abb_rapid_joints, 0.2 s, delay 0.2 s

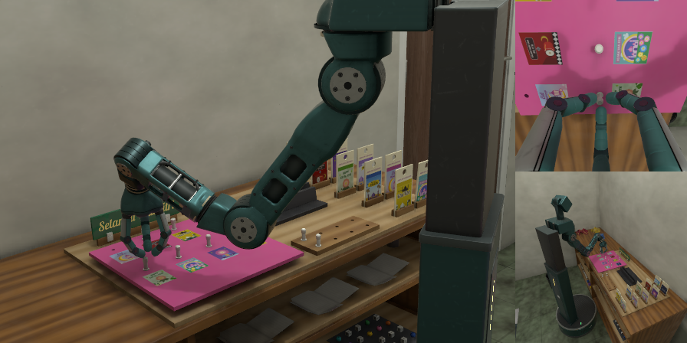R joints -8 29 95 -37 -102 -132, 544 3 85, -2 -1 -100, -57 82 0, 16, tips 0 -16 151, 15 9 151, -14 8 151. Torso joints 643. Base. Camera -239 1091 676, 40 -86 -30, -91 -41 -4
MoveAbsJ [-8.4,29.4,94.9,-36.7,-102.5,-132.0], vmax, fine, tool0;
g_MoveTo 16.5;
Set_thumb [0.0,-16.1,151.3];
Set_index [15.1,8.7,151.4];
Set_middle [-13.9,8.0,151.3];
Set_torso [642.9];
Set_base [0.0,0.0,0.0];

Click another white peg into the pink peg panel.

MoveAbsJ [-1.2,21.3,113.0,-38.1,-109.8,-138.6], vmax, fine, tool0;
g_MoveTo 28.4;
Set_thumb [0.0,-22.3,151.8];
Set_index [19.1,11.2,152.4];
Set_middle [-19.8,11.8,151.4];
